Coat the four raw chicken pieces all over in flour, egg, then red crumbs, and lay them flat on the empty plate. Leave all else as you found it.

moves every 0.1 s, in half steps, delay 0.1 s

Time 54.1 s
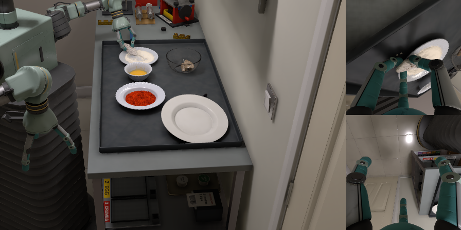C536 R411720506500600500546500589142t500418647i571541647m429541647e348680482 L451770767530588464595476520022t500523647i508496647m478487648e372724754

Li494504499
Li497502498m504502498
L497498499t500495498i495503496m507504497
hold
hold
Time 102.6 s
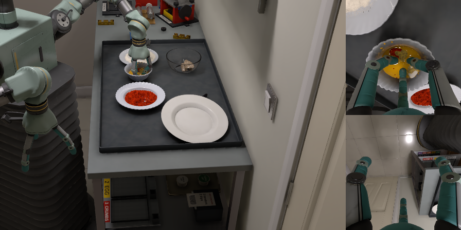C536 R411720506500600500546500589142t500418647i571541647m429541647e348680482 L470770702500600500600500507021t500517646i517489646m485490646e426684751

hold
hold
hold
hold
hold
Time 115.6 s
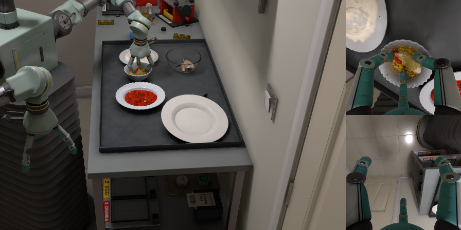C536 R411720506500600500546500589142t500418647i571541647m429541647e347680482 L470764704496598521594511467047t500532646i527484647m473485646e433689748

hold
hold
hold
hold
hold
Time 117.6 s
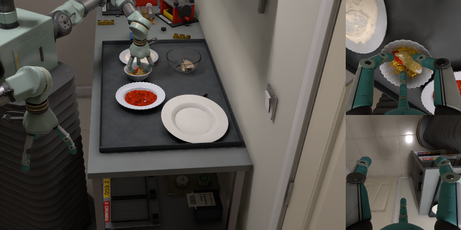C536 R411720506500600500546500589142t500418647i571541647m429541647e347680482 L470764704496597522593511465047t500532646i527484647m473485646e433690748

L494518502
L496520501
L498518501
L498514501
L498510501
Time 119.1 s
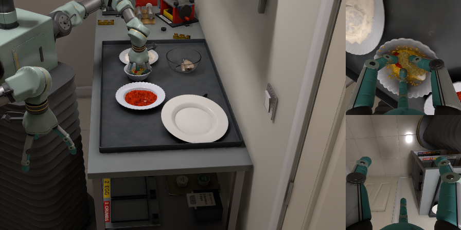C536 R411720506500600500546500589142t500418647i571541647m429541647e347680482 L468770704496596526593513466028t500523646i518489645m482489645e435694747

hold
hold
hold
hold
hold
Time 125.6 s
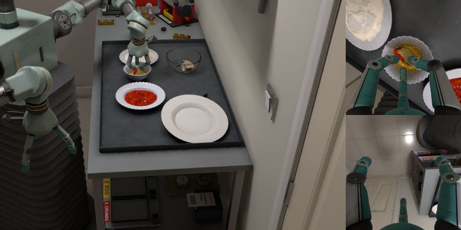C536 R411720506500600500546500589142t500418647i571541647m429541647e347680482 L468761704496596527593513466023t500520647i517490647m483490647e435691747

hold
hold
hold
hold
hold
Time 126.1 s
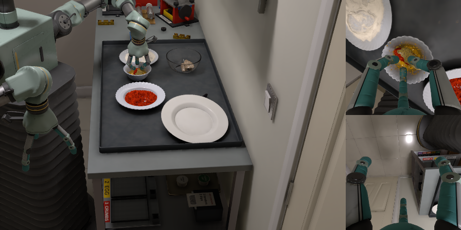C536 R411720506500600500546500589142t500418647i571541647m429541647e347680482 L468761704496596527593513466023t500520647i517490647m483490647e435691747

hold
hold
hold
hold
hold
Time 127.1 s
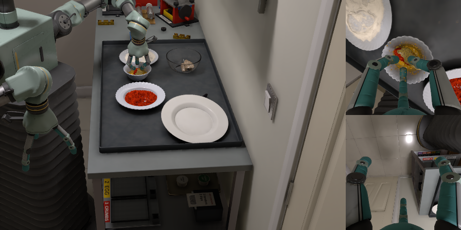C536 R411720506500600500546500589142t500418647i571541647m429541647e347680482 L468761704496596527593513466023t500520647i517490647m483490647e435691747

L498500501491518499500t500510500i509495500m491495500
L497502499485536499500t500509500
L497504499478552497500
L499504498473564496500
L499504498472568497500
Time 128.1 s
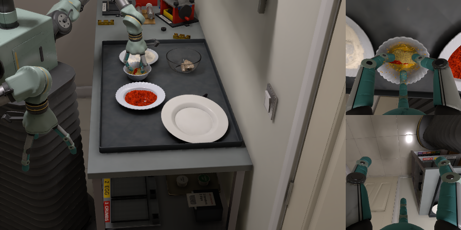C536 R411720506500600500546500589142t500418647i571541647m429541647e347680482 L469763702507600503560498420043t500530647i526485647m474485647e423676751

L498520501
L498522501
L498522501
L498518501
L496514499
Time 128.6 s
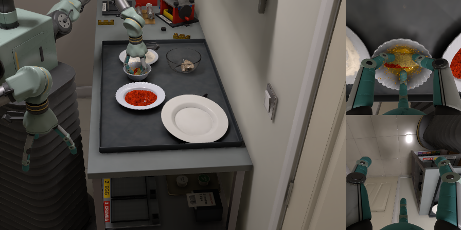C536 R411720506500600500546500589142t500418647i571541647m429541647e347680482 L469767702507600501557497418043t500530647i526485647m474485647e424678751

hold
Li501499500
Lt500502500
hold
Li502499500
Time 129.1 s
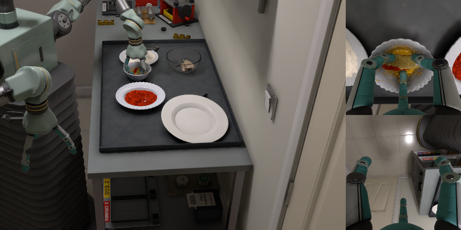C536 R411720506500600500546500589142t500418647i571541647m429541647e347680482 L469769702507600501557497418042t500529646i525486647m475485646e424679750

L498502501t500502501
Li503498500
Lt500502501
Lm498500501
Li503498501
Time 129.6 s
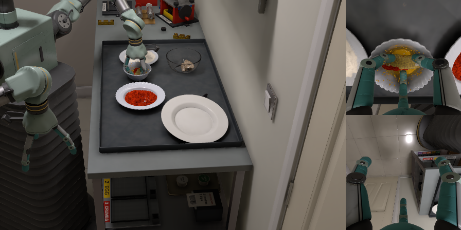C536 R411720506500600500546500589142t500418647i571541647m429541647e347680482 L469769702507600501557497418042t500529646i525486646m475485646e425679750

Lt500503501
Li504498501m498500500
hold
Li504498501
hold
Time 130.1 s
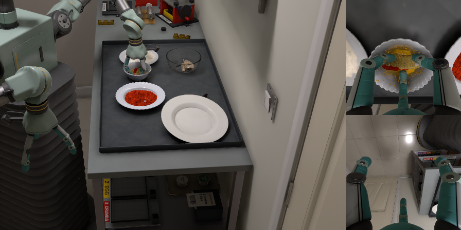C536 R411720506500600500546500589142t500418647i571541647m429541647e347680482 L469769702507600501557497418042t500530646i525485646m475485647e425679750

Lm497500500
hold
hold
Li505498502
hold
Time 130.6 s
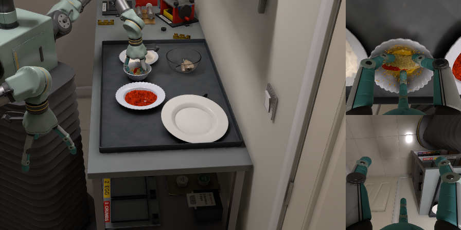C536 R411720506500600500546500589142t500418647i571541647m429541647e347680482 L469769702507600501557497418042t500530646i525485646m475485646e425679750

Lm496500501
Lt500503501
hold
Lm496499501
Li505498500
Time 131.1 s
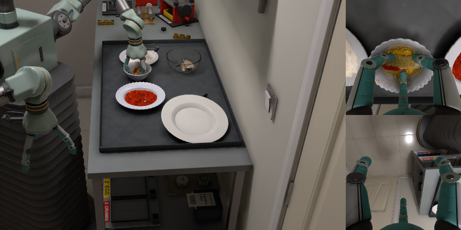C536 R411720506500600500546500589142t500418647i571541647m429541647e347680482 L469769702507600501557497418043t500530647i526485647m475485646e425679750

hold
Lm496499501
hold
Lt500502501
Lm495499501
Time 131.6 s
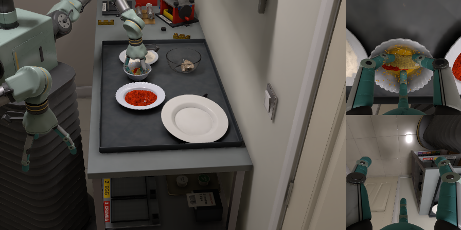C536 R411720506500600500546500589142t500418647i571541647m429541647e347680482 L469769702507600501557497418043t500530647i525485646m475485647e425679750

hold
hold
hold
hold
Li506498501
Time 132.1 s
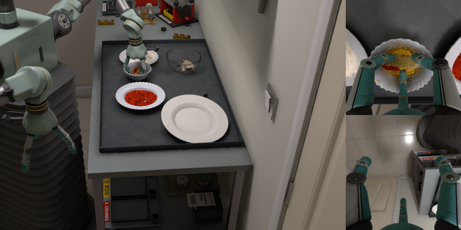C536 R411720506500600500546500589142t500418647i571541647m429541647e347680482 L469769702507600501557497418043t500530647i525485646m474485647e425679750

hold
hold
hold
Lt500502500
Li507498501
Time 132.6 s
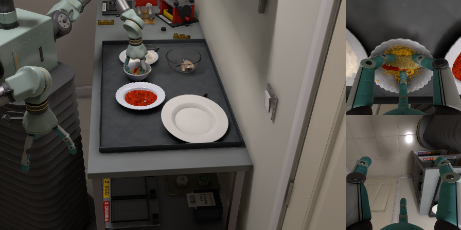C536 R411720506500600500546500589142t500418647i571541647m429541647e347680482 L469769702507600501557497418043t500530647i525485646m474485647e425679750

hold
Li507498502
hold
hold
Lm494499500
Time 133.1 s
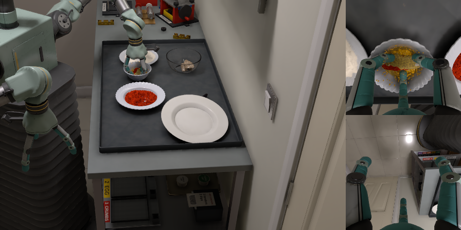C536 R411720506500600500546500589142t500418647i571541647m429541647e347680482 L469769702507600501557497418043t500530646i526485647m475485647e425679750

hold
hold
hold
Lt500502501
Li507499501
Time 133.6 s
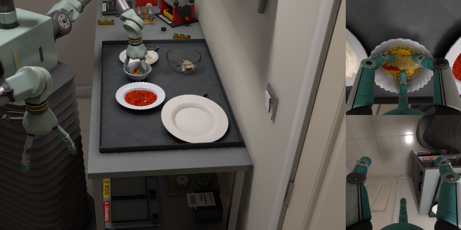C536 R411720506500600500546500589142t500418647i571541647m429541647e347680482 L469769702507600501557497418043t500530646i526485647m475485646e425679750

hold
hold
Lm493499502
hold
Li506499500
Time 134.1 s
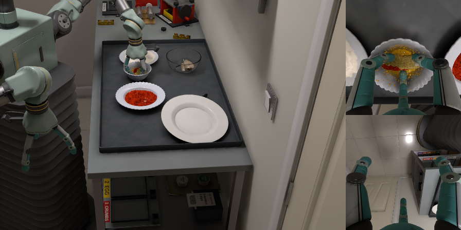C536 R411720506500600500546500589142t500418647i571541647m429541647e347680482 L469769702507600501557497418043t500530647i526485647m475485646e425679750

Lm493499501
Lm493499501
hold
hold
Li507498501
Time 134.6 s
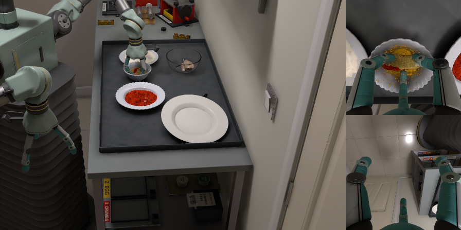C536 R411720506500600500546500589142t500418647i571541647m429541647e347680482 L469769702507600501557497418043t500530647i525485646m474485647e425679750

hold
hold
hold
hold
Li508498501
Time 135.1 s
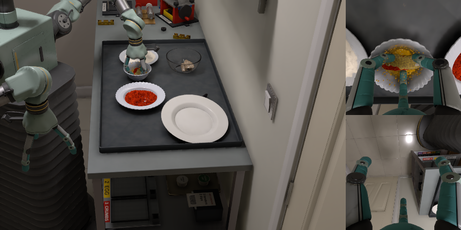C536 R411720506500600500546500589142t500418647i571541647m429541647e347680482 L469769702507600501557497418043t500530647i525485646m474485647e425679750

Lt500501500
hold
hold
Lm493499500
Li508498501
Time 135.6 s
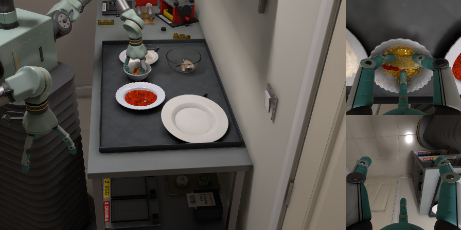C536 R411720506500600500546500589142t500418647i571541647m429541647e347680482 L469769702507600501557497418043t500530646i526485646m474485647e425679750

Li508498502
Lm492499501
hold
L498498501t500512501i516493501m483494501
L498492501499500503500t500523499i526488499m474488499
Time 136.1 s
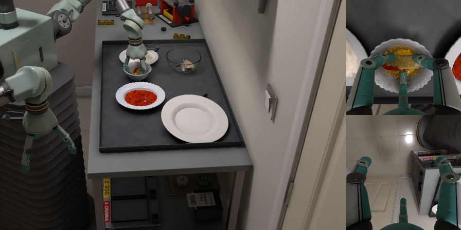C536 R411720506500600500546500589142t500418647i571541647m429541647e347680482 L469769702507600501557497418043t500530646i526485647m475485646e425679750

L498478501497498505500t500535498i537481497m463481497
L498464501498496507500t500543497i544477494m456477494
L498454501497496509500t500545497i545476492m454476493
L502456499497496509500t500544496i542476491m458477491
L504462501498496507500t500541494i542474490m459475491
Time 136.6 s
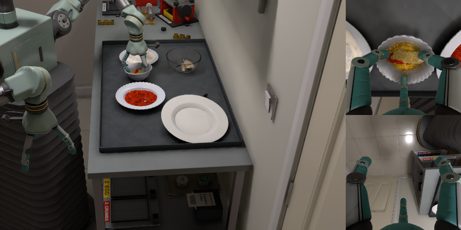C536 R411720506500600500546500589142t500418647i571541647m429541647e347680482 L468764702504600501559499419074t500546645i539481646m459480645e424677750

L503466501t500543493i545471489m457472489
L503478501499498503500t500545492i548469487m454470488
L503486503t500546491i549468486m453469486
L505492503t500548491i550467486m452468486
L508496504t500548490i549466486m452467486
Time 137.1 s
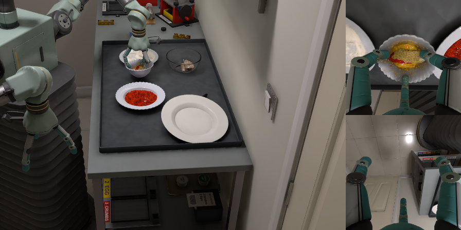C536 R411720506500600500546500589142t500418647i571541647m429541647e347680482 L470759703500600500560500420074t500548646i538481645m459482645e423676750

L508498504t500549490m453467486
L508498504m453466486
L508496504i549465485
L507496502m454465486
L507496502i548464485
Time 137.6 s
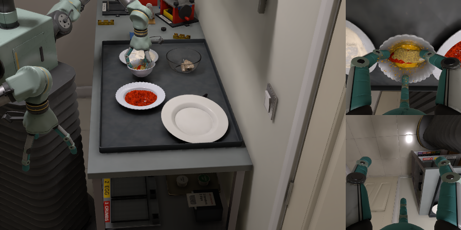C536 R411720506500600500546500589142t500418647i571541647m429541647e347680482 L472759703500600500560500420074t500548646i538481646m459482645e424676750

L507496502i548464486m454464486
L508496504
L508496504i548463486m455464486
L506496504m455463485
L503496503i547463485m456463485
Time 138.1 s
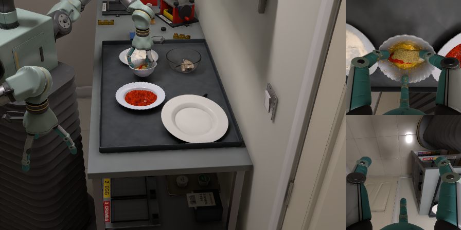C536 R411720506500600500546500589142t500418647i571541647m429541647e347680482 L474759704500600500560500420074t500547646i538480646m459481646e425677750

L501498502m456462485
L501504502t500491503i497504501m508506504
L500516500t500470509i477520510m523519510
L500530500t500470508i475521510m524520510
L500540500t500482502m516513504
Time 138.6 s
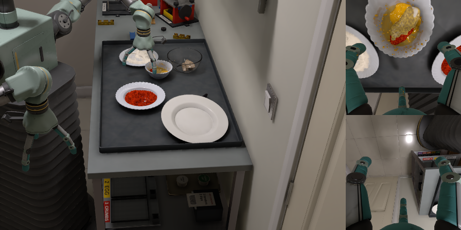C536 R411720506500600500546500589142t500418647i571541647m429541647e347680482 L475760704500600500560500420142t500577644i569457642m432457642e426678750

L500546500t500493500
L500546500t500504501i496504501m502502500
L501538502t500512501i496504501m503502501
L500524500t500505501i492505501m508504501
Lt500499500i491506500m511506500
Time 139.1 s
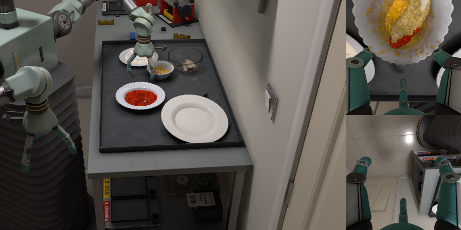C536 R411720506500600500546500589142t500418647i571541647m429541647e347680482 L475768704500600500560500420110t500567648i553469647m448470647e428682749

Lt500494500i491505500
Lt500494499i492505499m508505499
Lt500494499
hold
hold
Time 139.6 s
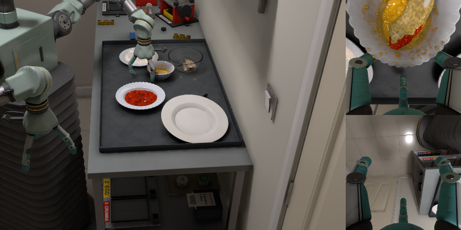C536 R411720506500600500546500589142t500418647i571541647m429541647e347680482 L475770704500600500560500420090t500564647i542474646m460477646e429683749

L498500501t500499500i499502500
L498504501i499501500
L501506502t500501500i501500500m499499500
L503506501t500499500i500501500m500500501
L504504501m501500500
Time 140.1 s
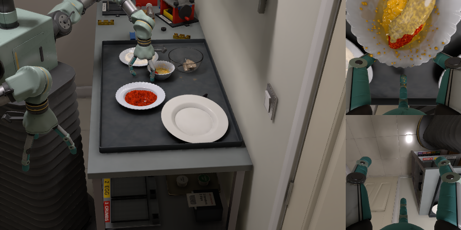C536 R411720506500600500546500589142t500418647i571541647m429541647e347680482 L475771704500600500560500420088t500563646i541475646m461478646e429683749

Lt500490500i502500500m496498500
L503500501t500490500
L503498501t500491500i499502500m498499500
L503498501t500494500
L503498501t500495500i496503500m503502500
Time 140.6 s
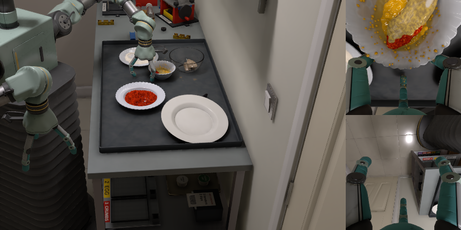C536 R411720506500600500546500589142t500418647i571541647m429541647e347680482 L476772704500600500560500420085t500554646i543474646m458476646e430684749

L503498501t500495500
Lt500495500i496503500m504502500
L503498501t500495500i496503500
Lt500495500i496503500m504502500
L503498501t500495500i496503500
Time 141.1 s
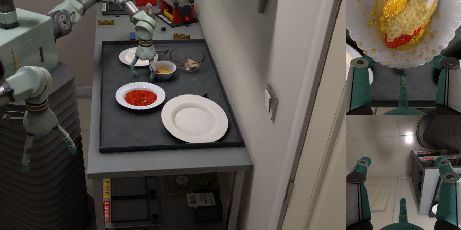C536 R411720506500600500546500589142t500418647i571541647m429541647e347680482 L477772705500600500560500420075t500547646i539477646m462478646e430685749

L503496501t500495500i496503500m504502500
Lt500495500m504502500
L503496501t500495500i496503500m504502500
L503498501t500495500i497503500m504503500
L503498501t500495500i497503500m504503500
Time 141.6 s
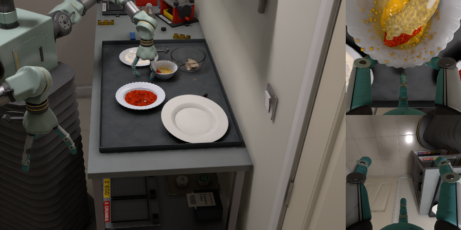C536 R411720506500600500546500589142t500418647i571541647m429541647e347680482 L478772705500600500560500420063t500541646i534479646m467481647e430685749

L503498501t500495500i497503500m504503500
Lt500495500i497503500m504502500
L502498499t500495500i497503500m504502500
L502498499t500495500i496503500m504502500
L503498501t500495500m504502500
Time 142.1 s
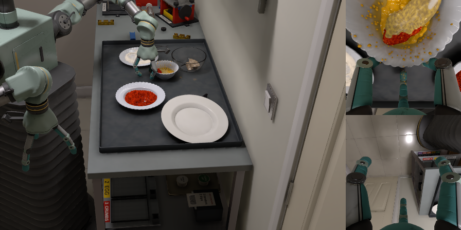C536 R411720506500600500546500589142t500418647i571541647m429541647e347680482 L479772705500600500560500420051t500534646i530482646m473484646e431686749

L503496501t500495500i496503500
Li496503500
hold
Lt500497499i498502499m504502499
Lt500495498i495503498m506504498
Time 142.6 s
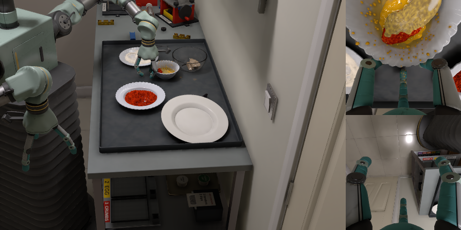C536 R411720506500600500546500589142t500418647i571541647m429541647e347680482 L480771705500600500560500420040t500528647i525485646m476486646e431686749

hold
Li498502499m502501499
Lt500499500i500501500
Lt500500501
hold
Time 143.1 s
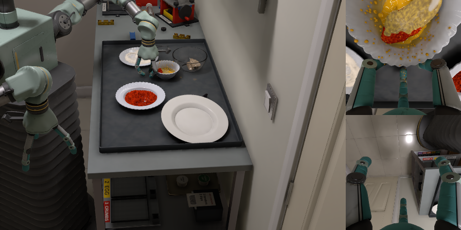C536 R411720506500600500546500589142t500418647i571541647m429541647e347680482 L480771705500600500560500420030t500523645i521487645m481489645e431686749

Li500501500
Lt500501500i500500501m499499501
Li501500501m498499501
hold
Lt500501501m498499501
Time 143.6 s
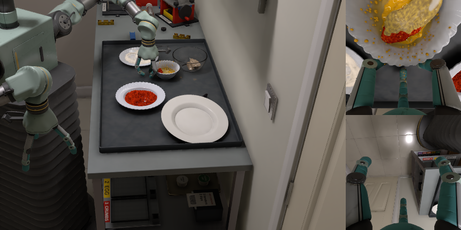C536 R411720506500600500546500589142t500418647i571541647m429541647e347680482 L480771705500600500560500420032t500524646i522487646m481489645e431686749

Li501499500
hold
Lt500501500
hold
Lm499499500
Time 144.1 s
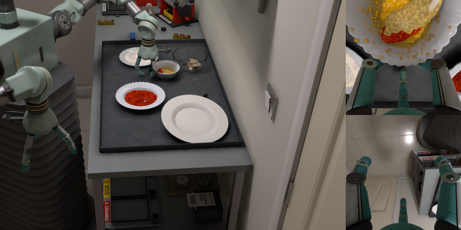C536 R411720506500600500546500589142t500418647i571541647m429541647e347680482 L480771705500600500560500420035t500525647i523486646m479488646e431686749

hold
hold
Lt500501500i500500501m498499500
hold
hold
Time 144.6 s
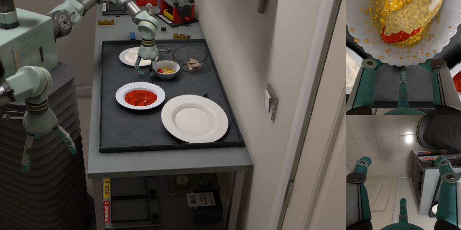C536 R411720506500600500546500589142t500418647i571541647m429541647e347680482 L480771705500600500560500420036t500526646i523486646m478487646e431686749

hold
hold
hold
hold
hold
